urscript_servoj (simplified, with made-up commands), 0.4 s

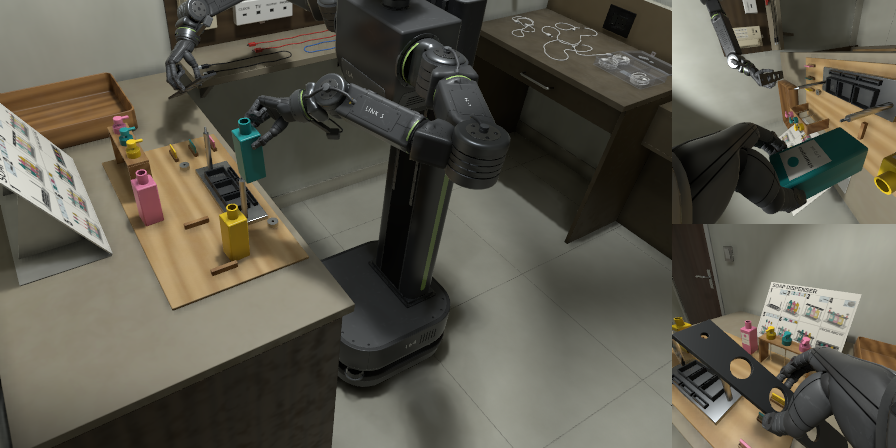R joints 67 89 -75 109 119 -42 6, 463 -321 989, -10 57 -82, 98 18 0, 36, tips 13 12 104, 20 61 106, 6 61 105, -9 36 47, -18 35 43. L joints 94 67 -91 139 48 -39 -16, 475 112 1079, 84 0 -55, 0 100 0, 40, tips 13 -12 105, 20 -65 106, 5 -65 106, -9 -36 47, -18 -35 42. Torso joints 711. Base. Camera 837 1011 1698, -41 -63 -66, -86 51 4
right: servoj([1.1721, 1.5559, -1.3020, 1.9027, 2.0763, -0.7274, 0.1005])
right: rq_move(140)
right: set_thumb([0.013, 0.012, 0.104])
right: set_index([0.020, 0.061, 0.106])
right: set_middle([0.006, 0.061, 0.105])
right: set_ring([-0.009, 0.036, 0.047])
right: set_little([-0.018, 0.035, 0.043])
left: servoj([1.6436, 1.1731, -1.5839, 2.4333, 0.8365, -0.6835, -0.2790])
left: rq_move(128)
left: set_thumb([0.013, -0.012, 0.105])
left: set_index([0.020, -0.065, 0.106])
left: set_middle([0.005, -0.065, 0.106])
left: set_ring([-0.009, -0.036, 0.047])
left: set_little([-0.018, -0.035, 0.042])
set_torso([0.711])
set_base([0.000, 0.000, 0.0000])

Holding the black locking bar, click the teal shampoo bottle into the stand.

right: servoj([1.1738, 1.5572, -1.3006, 1.9088, 2.0694, -0.7272, 0.1095])
right: rq_move(186)
right: set_thumb([0.015, 0.037, 0.099])
right: set_index([0.019, 0.050, 0.103])
right: set_middle([0.005, 0.050, 0.101])
left: servoj([1.6443, 1.1805, -1.5843, 2.4358, 0.8394, -0.6792, -0.2828])
left: rq_move(174)
left: set_thumb([0.015, -0.040, 0.098])
left: set_index([0.019, -0.051, 0.103])
left: set_middle([0.004, -0.051, 0.102])
left: set_ring([-0.009, -0.036, 0.046])
set_base([0.018, -0.033, -0.0005])
